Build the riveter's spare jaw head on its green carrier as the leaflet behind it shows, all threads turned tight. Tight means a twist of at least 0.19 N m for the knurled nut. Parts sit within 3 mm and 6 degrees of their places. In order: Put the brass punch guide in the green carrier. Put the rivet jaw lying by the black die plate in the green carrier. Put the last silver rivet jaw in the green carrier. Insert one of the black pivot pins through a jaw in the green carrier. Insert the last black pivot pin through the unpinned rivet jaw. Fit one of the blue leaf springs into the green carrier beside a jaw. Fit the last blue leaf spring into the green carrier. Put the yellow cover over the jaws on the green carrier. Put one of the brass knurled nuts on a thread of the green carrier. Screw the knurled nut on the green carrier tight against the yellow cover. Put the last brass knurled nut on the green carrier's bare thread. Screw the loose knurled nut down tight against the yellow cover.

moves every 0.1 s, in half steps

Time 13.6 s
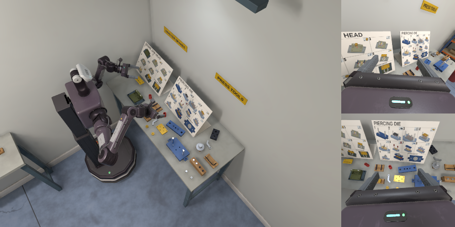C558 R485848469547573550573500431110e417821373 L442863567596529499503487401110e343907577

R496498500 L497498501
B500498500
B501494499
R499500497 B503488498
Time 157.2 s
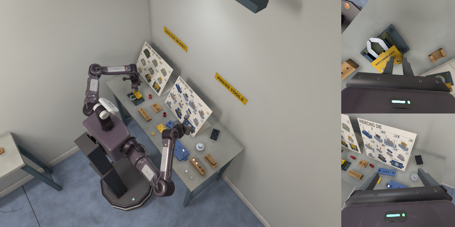C558 R534848441530573561590500456110e498822330 L432922568500600500519500598023e369827538

L499500499500606500500
L499500499500606500500e506498500
L499500499501606499500e504504501
Re497492500 L499500499501606499500e503504500
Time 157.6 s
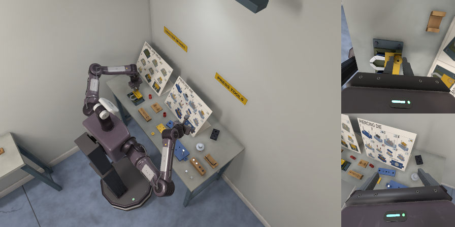C558 R534848441530573561590500456110e498822330 L432922569500600500584500555023e369826537

L499500499501606499500e504506501
L499500499501606499500
L499500499501606499500e504504501
L499500499501608499500
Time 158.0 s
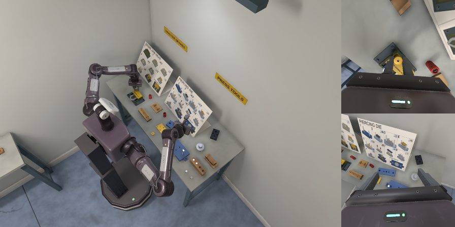C558 R534848441530573561590500456110e497822329 L432922569500600500597500477023e370826537

L499500499500606500500e501506501
L499500499500606500500
L499500499500606500500e504504501
L499500499500606500500
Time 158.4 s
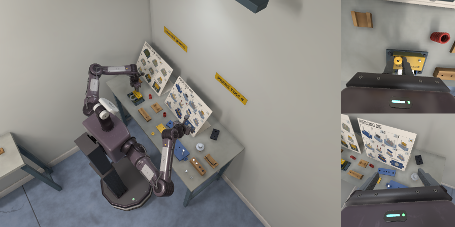C558 R534848441530573561590500456110e497822329 L432922568500600500552500414022e370826537

L499500499500606500500
L499500499500610500500e503502500
L499500499500610500500
L499500499499600499500e501506501
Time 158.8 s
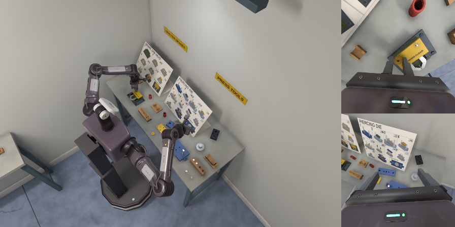C558 R534848441530573561590500456110e497822329 L432922568500600500485500401024e370826537

L499500499500562500500
L496500499500524500500
hold
hold
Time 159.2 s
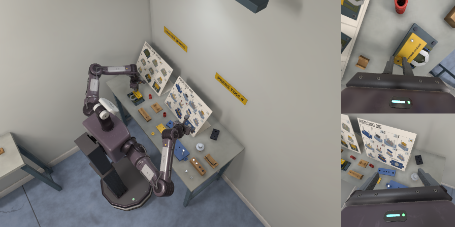C558 R534848441530573561590500456110e497822329 L432923568500600500459500409023e369826537

L499500499500544500500
L499500499500580500500
L499500499500558500500
L499498499500524500500
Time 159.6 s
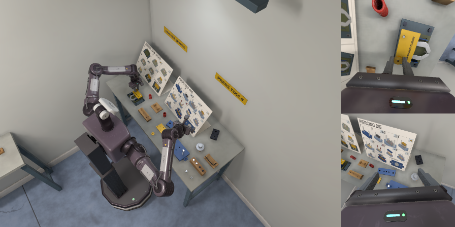C558 R534848441530573561590500456110e497822329 L432923568500600500429500430023e370825537

hold
hold
L499498499500524500500
L499498499500542500500
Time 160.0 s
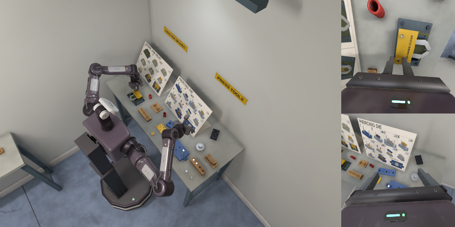C558 R534848441530573561590500456110e497822329 L432923568500600500421500438024e370824537

L499498499500532500500
hold
hold
L499498499501502499510
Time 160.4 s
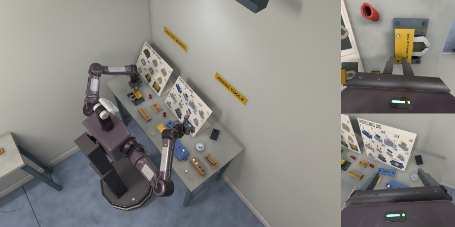C558 R534848441530573561590500456110e497822329 L432923568500600500416500446024e371824537

L499498499501502499508
L499498499500502500500
hold
hold
hold
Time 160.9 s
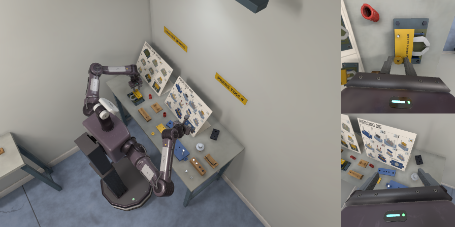C558 R534848441530573561590500456110e497822329 L432922568500600500416500446034e371823537

hold
hold
hold
hold
L499488499501498499508
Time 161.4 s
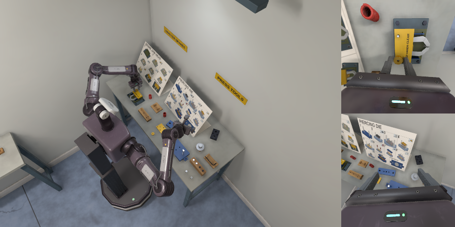C558 R534848441530573561590500456110e497822329 L432922568500600500416500446032e371823537

L501474496503496497500
L509468478508488494500
L518470457512480490500
L529480431518470484500
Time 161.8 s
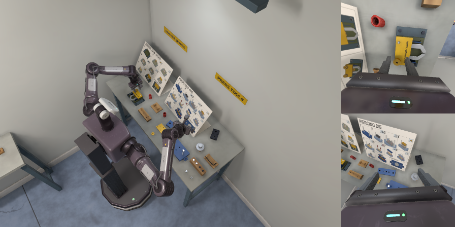C558 R534848441530573561590500456110e497822329 L434917564504600506421507439040e365822536

L538492412519462477500
L545498402516458471500e480522504
L546498401509456470500e500522506
L543498401496454475500
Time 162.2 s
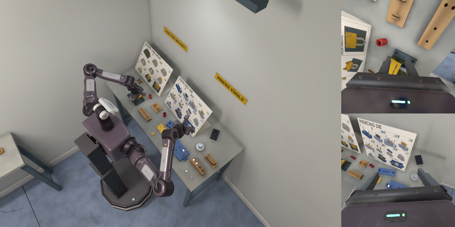C558 R533848441530573561590500456110e497822329 L445916541521595522450529418040e361825536

L540500398487452479500
L540500395482452484500
L540500395478452485500
L540498395478452485500
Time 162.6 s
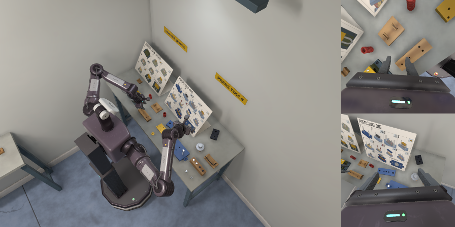C558 R534848441530573561590500456110e497822329 L454916518525595517486521403040e372826537

L539498394477452487500e572498496
L539500394476452488500e579490489
L537500395476452491500e584494483
L537500395476452502500e597500475
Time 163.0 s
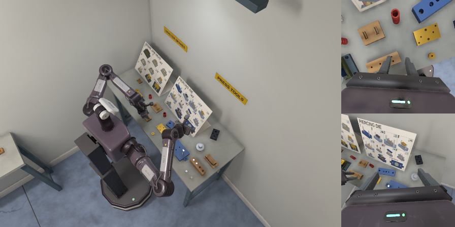C558 R534848441530573561590500456110e497822329 L462916498528595511518506402040e390825535

L535500395475454515500e606506465
L530500397478456523500e611496448
L528502403484460526500e607478433
L521516419489466523500e590488433
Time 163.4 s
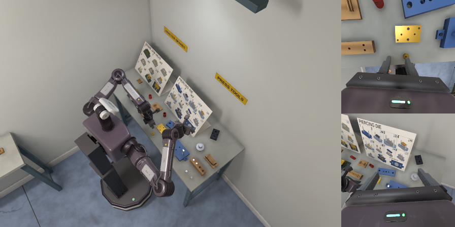C558 R534848441530573561590500455110e497821329 L471917473508600502552497415040e414823524

L515530437494474519500e571496438
L507544463496484513500e549504456
L501550487e529520478
L497542497e514524494
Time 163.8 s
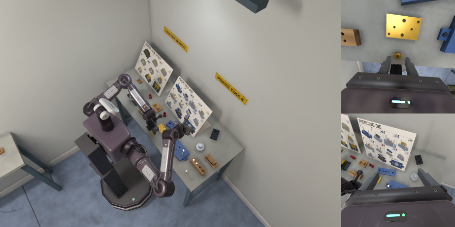C558 R534849441530573561590500456110e497821330 L472927466500600500561500421040e425825514

L497526500500500500500e508516497
L497512500e506506497
hold
hold
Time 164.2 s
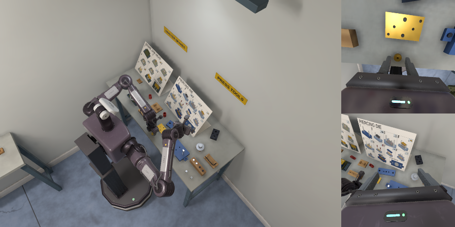C558 R534848441530573561590500456110e497821329 L472929466500600500561500421040e426826514

hold
hold
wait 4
L494506500
L493512499
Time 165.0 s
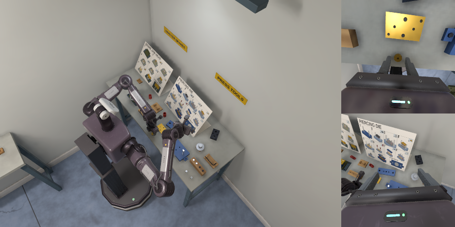C558 R534848441530573561590500456110e497821329 L472930466500600500561500421040e426827514

L493518499
L496522499
L497518500
L497510500
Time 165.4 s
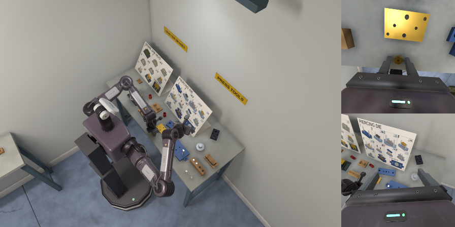C558 R534848441530573561590501456110e497821329 L472934466500600500561500421040e427829514

L497504500
hold
hold
L496498499500500500460
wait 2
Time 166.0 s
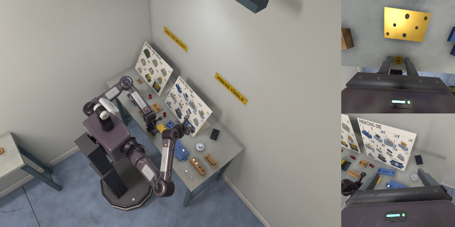C558 R534848441530573561590500456110e497821329 L472935466500600500561500421040e427830514

hold
hold
hold
hold
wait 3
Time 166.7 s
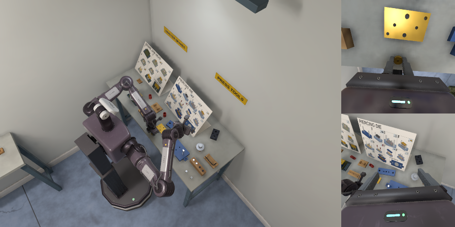C558 R534848441530573561590500456110e497821329 L472935466500600500561500421023e427830514

L499482499
L499460501500498497500
L499434504500490494500
L496418510500478492500
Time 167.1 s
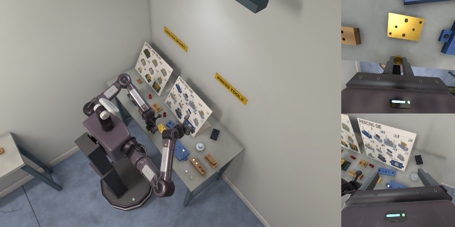C558 R534848441530573561590501456110e497821329 L472926466502600500563499423023e425825515

L490430529500462486500
L486452547498448479500
L484476559496442477500e432498549
L482490566496440477500e432504543
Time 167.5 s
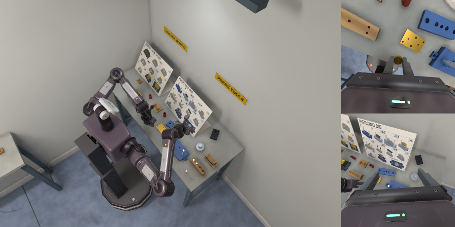C558 R534848441530573561590501456110e497822329 L470915476515599502586488450023e411822525

L482496563495438476500e432512541
L481498562495438479500e436516536
L479500560492438485500e443516529
L479500560490438488500e446514523
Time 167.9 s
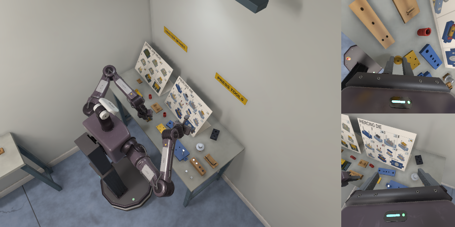C558 R534848441530573561590501456110e497822329 L466915491529595508596471501023e397824533

L478498562488438492500e451512517
L477498560488436495500e455514516
L478498559488436495500e458512513
L478500556487438493500e458510510
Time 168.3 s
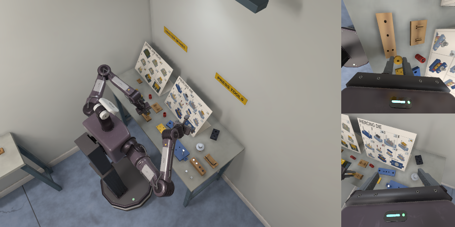C558 R534848441530573561590501456110e497822329 L461915504528595513582469548023e386827536

L478498556487436493500e458510510
L477498557487436493500e459514508
L477500557487436493500e461514507
L478500556488436492500e462510506
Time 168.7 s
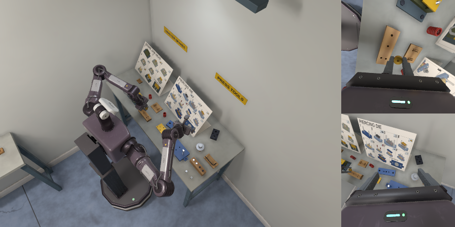C558 R534848441530573561590500456110e497822329 L457915516526595516553472580023e377830538

L479498557488438492500e468508503
L479498557487438491500e466508501
L477498557487436491500
L475498559488436492500
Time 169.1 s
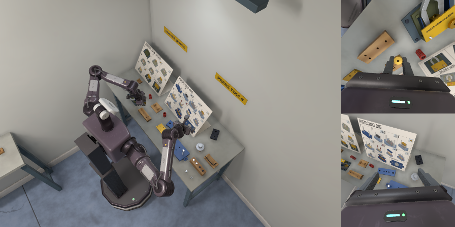C558 R534848441530573561590500456110e497822329 L452915530523595520501480598023e369832538

L475500559486438498500
L475500556482440502500
L474500555479438505500e501488499
L472500556479438508500e511470497
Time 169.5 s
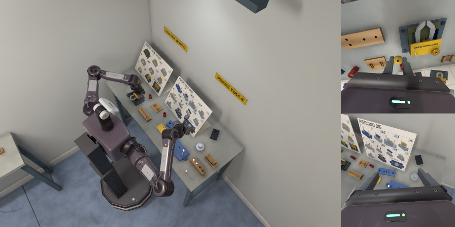C558 R534848441530573561590500456110e497822329 L447915543513598514455493589023e366832538

L472500559479442508500e520460494
L474502558481444509500e523474496
L476510549483452509500e525492499
L481518535488462508500e526506502
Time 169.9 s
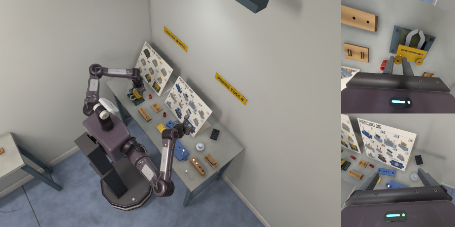C558 R534848441530573561590500456110e497822329 L442917553503600504427500568023e370827538

L489520517493474504500
L496516504496484504500
L497508497
hold
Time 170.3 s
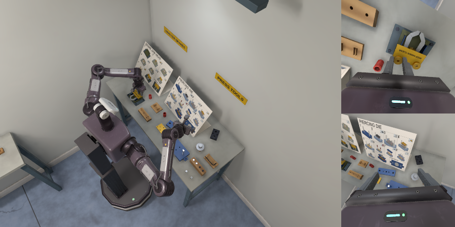C558 R534848441530573561590500456110e497822329 L441920556499600500418499558023e373829538

hold
hold
L500500500
hold
L500502500
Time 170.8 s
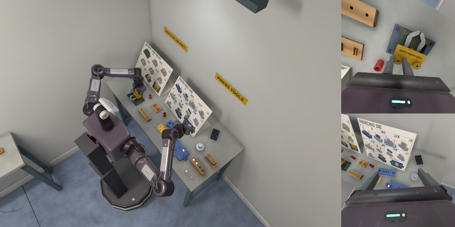C558 R534848441530573561590500456110e497822329 L441920556500600500418499558023e373829538

L499502499
L499504499
L497504500
L497506500
